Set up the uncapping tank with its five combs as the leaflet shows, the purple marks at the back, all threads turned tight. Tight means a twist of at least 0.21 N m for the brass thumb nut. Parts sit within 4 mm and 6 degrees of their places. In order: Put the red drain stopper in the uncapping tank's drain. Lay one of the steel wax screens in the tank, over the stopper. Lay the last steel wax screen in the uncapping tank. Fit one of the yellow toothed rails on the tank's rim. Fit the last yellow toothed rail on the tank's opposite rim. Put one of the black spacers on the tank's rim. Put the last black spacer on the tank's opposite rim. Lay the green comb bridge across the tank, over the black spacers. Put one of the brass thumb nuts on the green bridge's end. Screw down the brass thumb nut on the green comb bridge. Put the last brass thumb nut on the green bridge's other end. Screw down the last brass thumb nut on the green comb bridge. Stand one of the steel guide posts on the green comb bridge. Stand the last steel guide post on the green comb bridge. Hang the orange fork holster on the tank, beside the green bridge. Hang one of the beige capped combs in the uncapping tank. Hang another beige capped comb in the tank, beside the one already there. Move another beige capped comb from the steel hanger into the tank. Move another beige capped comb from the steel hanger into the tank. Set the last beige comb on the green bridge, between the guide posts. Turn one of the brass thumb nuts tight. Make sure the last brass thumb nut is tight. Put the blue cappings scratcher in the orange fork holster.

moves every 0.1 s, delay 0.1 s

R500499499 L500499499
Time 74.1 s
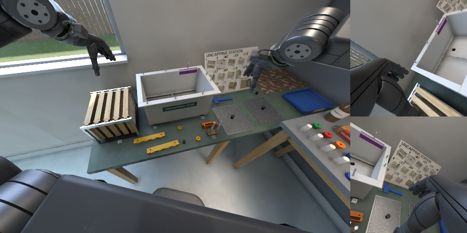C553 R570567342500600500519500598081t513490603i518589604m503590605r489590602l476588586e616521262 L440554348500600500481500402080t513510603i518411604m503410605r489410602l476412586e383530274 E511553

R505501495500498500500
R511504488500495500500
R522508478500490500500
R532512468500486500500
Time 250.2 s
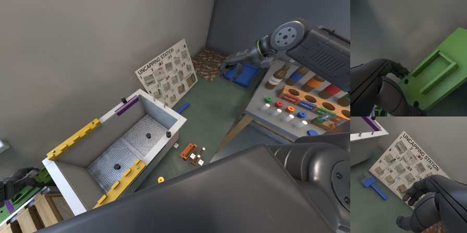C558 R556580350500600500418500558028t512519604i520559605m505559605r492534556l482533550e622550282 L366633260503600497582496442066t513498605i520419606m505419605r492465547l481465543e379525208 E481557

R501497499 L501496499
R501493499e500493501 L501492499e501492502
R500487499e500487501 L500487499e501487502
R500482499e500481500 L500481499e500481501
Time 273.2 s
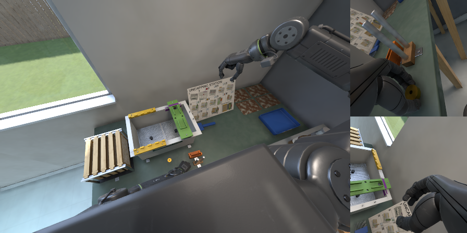C558 R555580350500600500418500558028t512519604i520559605m505559605r492534556l482533550e621550282 L519714281500600500435500424023t513480605i520445606m505444605r492466555l482468550e450624238 E481557

Lt500499500i500502499m501500500
Lt500491498i500505499m500501499r500500499l501499499
Lt501486497i499507498m500503498r500500497l501500498
L499496499i499506499l501500498
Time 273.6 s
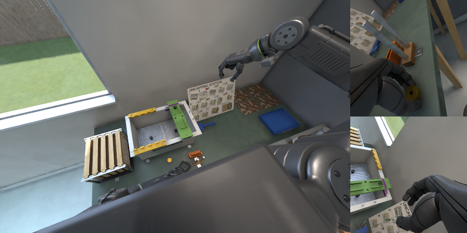C558 R555580350500600500418500558028t512519604i520559605m505559605r492534556l482533550e621550282 L519714281500600500435500424021t512480604i520446605m505445605r492466555l482467550e450624238 E481557

L499490499i499507499m500505499l501500498
L499485499r500500498l501500498
L500483499m500505498r500500498l500500498
L500485499r500500498l500500498
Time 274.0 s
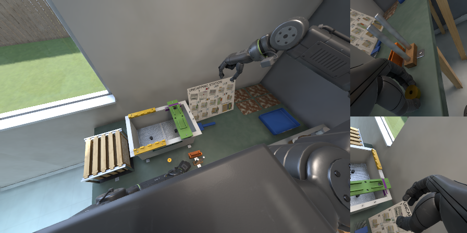C558 R555580350500600500418500558028t512519604i520559605m505559605r492534556l482533550e621550282 L519711281500600500435500424020t512479604i521447606m506445605r492466552l483467547e447624238 E481557

Lt502488497i498508497r500500498l500500498
Lt502486497m499506498r500500498
Lt502485496i498508497r500500498l500499498
Lr500499498
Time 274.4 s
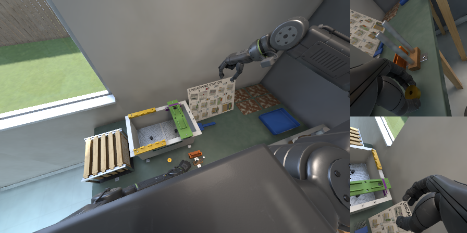C558 R555580350500600500418500558028t512519604i520559605m505559605r492534556l482533550e621550282 L519708281500600500435500424020t512479604i520447605m505446605r492467550l482467545e445624239 E481557

hold
L499495500500499500500l500499499e498498505
L499487502500498500500
L499474507500496500500i499509497r499499499
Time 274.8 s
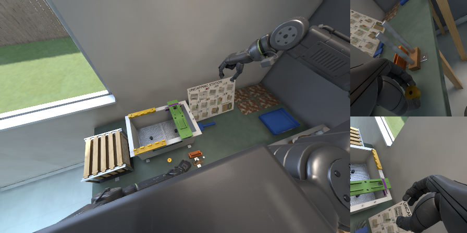C558 R555580350500600500418500558028t512519604i520559605m505559605r492534556l482533550e621550282 L519707281500600500435500424020t512479604i520447605m505446605r492466548l482466543e444623240 E481557

L499462511500495500500
L499451515500494499500
L499445517500493499500
L499442517500493499500e487494514
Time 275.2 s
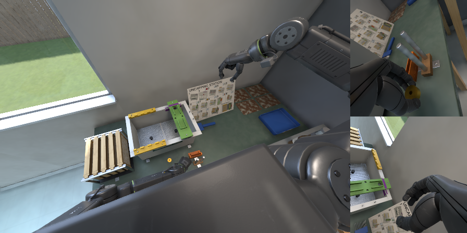C558 R555580350500600500418500558028t512519604i520559605m505559605r492534556l482533550e621550282 L519694285500600500440500420020t512479604i520447605m505446605r491465547l482466543e438622242 E481557

L499441518500492500500e490493516
L500440518500492500500e494493516
L500440518500492499500e498493516
L500440518500493499500
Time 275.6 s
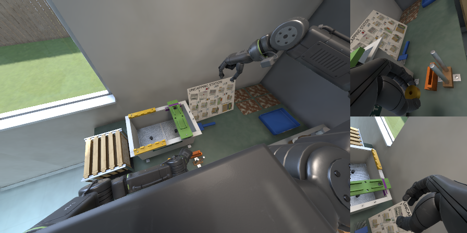C558 R555580350500600500418500558028t512519604i520559605m505559605r492534556l482533550e622550282 L519672292501600500448501414020t512479604i520447605m505446605r491465547l482466543e435620247 E481557

L499442520500493499500
L499447527500492500500
L498456537500492500500
L499468545500492499500
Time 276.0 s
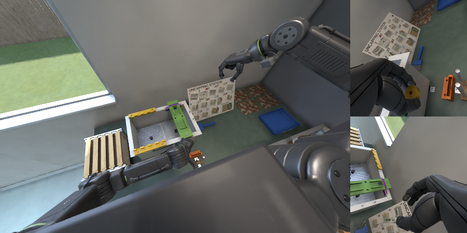C558 R555580350500600500418500558028t512519604i520559605m505559605r492534556l482533550e622550282 L519652301502600500457501410020t512479604i520447605m505446605r491465547l482466543e438617254 E481557

L498479549500493499500e514486528
L498492541500494500500e511488522
L499504525
L499510510501498500500
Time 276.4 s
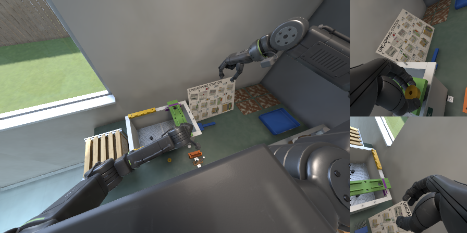C558 R555580350500600500418500558028t512519604i520559605m505559605r492534556l482533550e621550282 L518646317502600499464500407020t512479604i520447605m505446605r491465547l482466543e441613262 E481557

hold
hold
hold
L500500499
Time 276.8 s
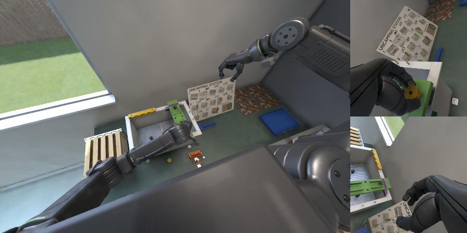C558 R555580350500600500418500558028t512519604i520559605m505559605r492534556l482533550e621550282 L518648319503600500465501406020t512479604i520447605m505446605r491465547l482466543e442613262 E481557

hold
hold
L499499498500501499500
L499500498
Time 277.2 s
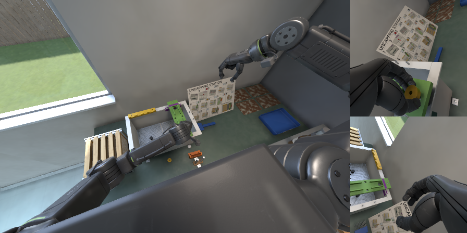C558 R555580350500600500418500558028t512519604i520559605m505559605r492534556l482533550e621550282 L518649319503600500465501406020t512479604i520447605m505446605r491465547l482466543e442613261 E481557

L499502499
L499503499
L499504499
L499504499
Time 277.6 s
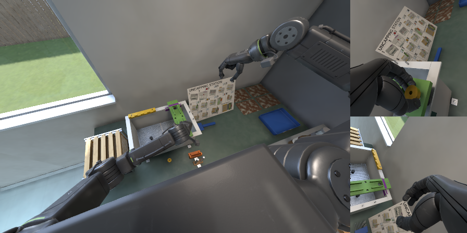C558 R555580350500600500418500558028t512519604i520559605m505559605r492534556l482533550e622550282 L518650319503600500464501407020t512479604i520447605m505446605r491465547l482466543e442613261 E481557

L499504499
L500504498
L499504498
L499499499
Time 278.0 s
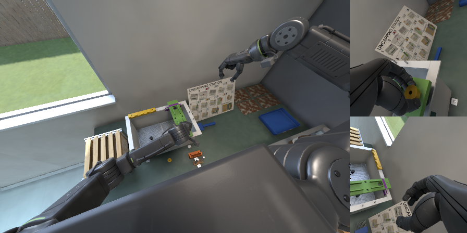C558 R555580350500600500418500558028t512519604i520559605m505559605r492534556l482533550e622550282 L518651319503600500465502407019t512479604i520447605m505446605r491465547l482466543e442614261 E481557

hold
hold
hold
hold
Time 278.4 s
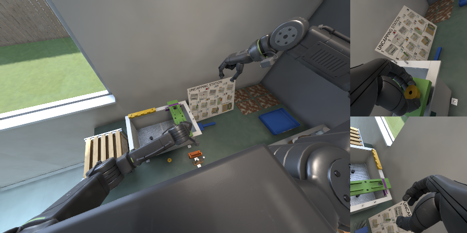C558 R555580350500600500418500558028t512519604i520559605m505559605r492534556l482533550e621550282 L518650319503600500464501407019t513479604i520447605m505446605r491465547l482466543e442613261 E481557

hold
L499497498
L499495497
hold
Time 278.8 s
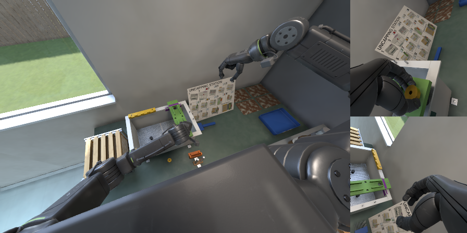C558 R555580350500600500418500558028t512519604i520559605m505559605r492534556l482533550e621550282 L518650319503600500465501407019t513479604i520447605m505446605r491465547l482466543e441613261 E481557

hold
hold
hold
L500499499501500500500
hold
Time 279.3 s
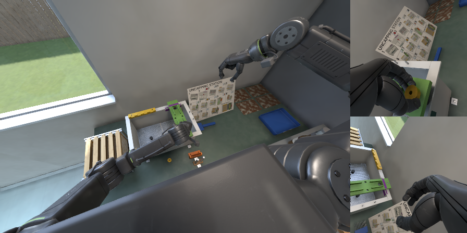C558 R555580350500600500418500558028t512519604i520559605m505559605r492534556l482533550e621550282 L518649319503600500465501407019t513479604i520447605m505446605r491465547l482466543e441613261 E481557

hold
L499501499
L499503499
L499504499
L499504498
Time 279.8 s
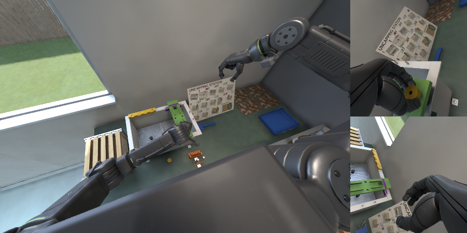C558 R555580350500600500418500558028t512519604i520559605m505559605r492534556l482533550e621550282 L518650319503600501465502407019t513479604i520447605m505446605r491465547l482466543e441614261 E481557

L499503498
L499503499
hold
L499499499
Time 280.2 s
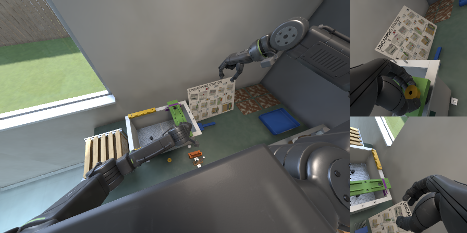C558 R555580350500600500418500558028t512519604i520559605m505559605r492534556l482533550e621550282 L518651319503600501465502407019t513479604i520448605m505446605r491465547l482466543e441614261 E481557

hold
hold
hold
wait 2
L500500499501519500500
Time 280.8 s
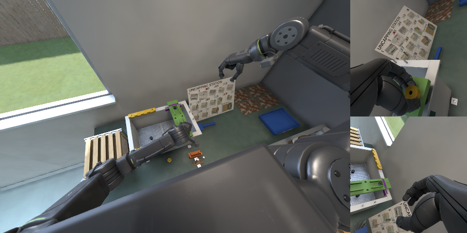C558 R555580350500600500418500558028t512519604i520559605m505559605r492534556l482533550e621550282 L518651319503600501465502407019t513479604i520447605m505446605r491465547l482466543e441614260 E481557

L500500499502539501500
L500500498502553500500
L500500498501556500500
L500499498501556500500
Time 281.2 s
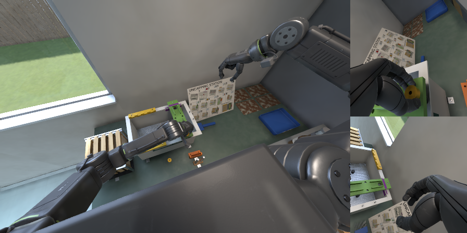C558 R555580350500600500418500558028t512519604i520559605m505559605r492534556l482533550e622550282 L519651318502600501421503439019t513479604i520448605m505446605r491465547l482466543e433606269 E481557

L499499498501556500500t501486497i498510497r500499500l500499500
L499500499502556500500
L499499499502553499500
L500499498501537498500
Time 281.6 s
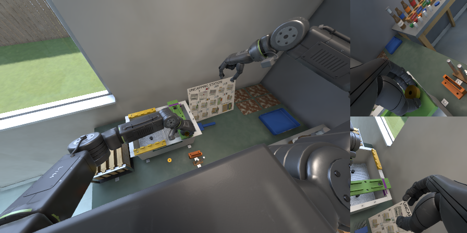C558 R555580350500600500418500558028t512519604i520559605m505559605r492534556l482533550e622550282 L518651318502600502400502502019t513479604i520447605m505446605r491464547l482465543e434594279 E481557

L500499498500519498500t499489498i499507498m501503499
L500499499t500496499i500502499m500501499
Lt500500499i500499500m500499500
Lt500501500i500499500m499499500
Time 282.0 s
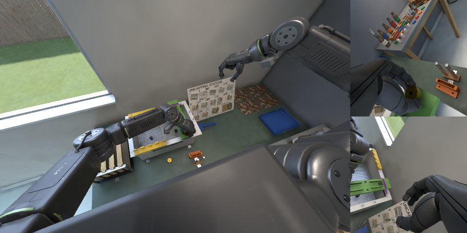C558 R555580350500600500418500558028t512519604i520559605m505559605r492534556l482533550e622550282 L519651318504600501402504519022t514481604i520446605m505445605r491464547l482465543e437594280 E481557

Lt500502500i500498500m500498500
Lt500502500i500498500m500497500
Lt500505500i500493500m500494500r500501501l500501501
Lt499507500i500490500m500492500r500501504
Lt499504500m500493500r500501503l500501502
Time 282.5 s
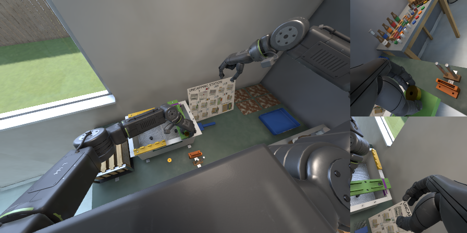C558 R555580350500600500418500558028t512519604i520559605m505559605r492534556l482533550e622550281 L519651318504600501402504519031t514485604i520441605m505441605r491465548l481465544e437594280 E481557

Lt499501500m501496500r500502503l501501505
Lt500499500r500501504l501501504
Lt500499500
L499498498t500501500i500498500m500497500r500499503l500500501
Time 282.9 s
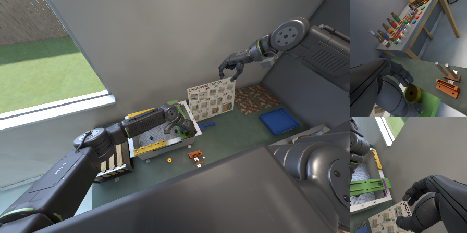C558 R555580350500600500418500558028t512519604i520559605m505559605r492534556l482533550e622550282 L519651318504600501402504519039t513487605i520435605m505436605r491467553l482467548e437594280 E481557

L499493498r500500502l500500501
L499488499500497500500t500502500i500497500m500497500l500500501
L499489500499481500500t500507500i500493500m500493500
L499494500499462501500t500512500i500488500m500488500
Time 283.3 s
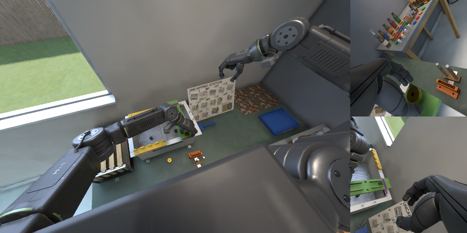C558 R555580350500600500418500558028t512519604i520559605m505559605r492534556l482533550e622550281 L519649318504600501401504516044t513489605i520432605m505432605r492466555l482467549e435593280 E481557

L499498499499449500500t500512500i500488500m500488500
L500498498499445499500
L501498498499444498500m500497500
L500498499499444498500
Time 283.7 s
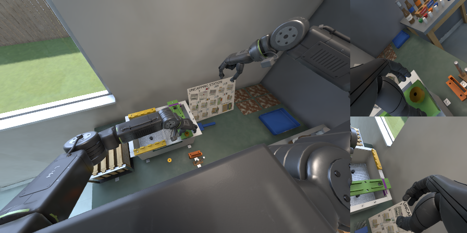C558 R555580350500600500418500558028t512519604i520559605m505559605r492534556l482533550e622550282 L518648318502600501410502457069t513501605i520420605m505420605r492466555l482467549e430599274 E481557

L500499501499443499500
L500499502499446500500
L502501507499462502500
L504502512500480503500
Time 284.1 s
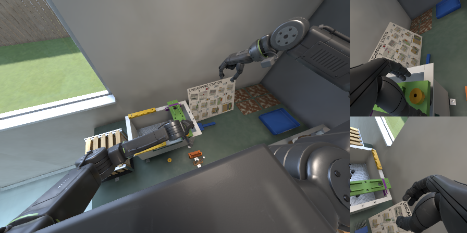C558 R555580350500600500418500558028t512519604i520559605m505559605r492534556l482533550e622550282 L519648319503600501455502410070t513502605i520419605m505419605r492466555l482467549e439609266 E481557

L503507510500494503500
L501510505500499502500
L499510500
L499506500
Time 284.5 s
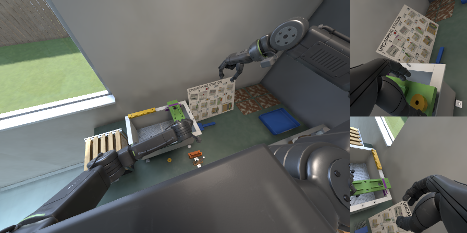C558 R555580350500600500418500558028t512519604i520559605m505559605r492534556l482533550e621550282 L519650322500600500465500406070t513502605i520419605m505419605r492466555l482467549e443610266 E481557

L499503506e501493508
L498501513e499487516
L498499516e499484518
L499499516e501486515
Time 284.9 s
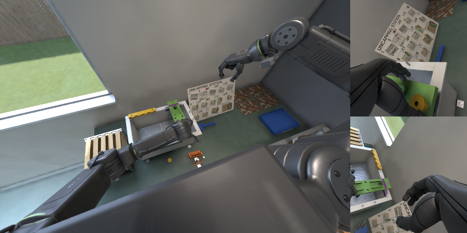C558 R555580350500600500418500558028t512519604i520559605m505559605r492534556l482533550e621550282 L519652326499600500465500406074t513506604i520419605m505419605r492466555l482467549e443606271 E481557

L503498514t499494501e505488513
L507498512t501490502e509489512
L511499508t505489502e511492509
L514499503t508490502
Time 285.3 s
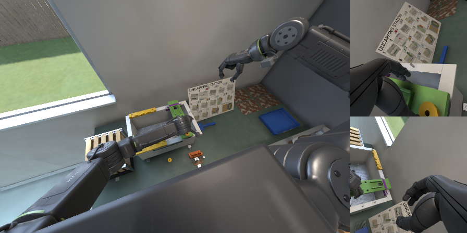C558 R556580350500600500418500558028t512519604i520559605m505559605r492534556l482533550e622550282 L520652331499600500464500407074t506506603i520419605m505419605r492466555l482467549e445602275 E481557

L513499496t510492502
L511499490t511497501
L506499486t510501501
L501499484t507505500
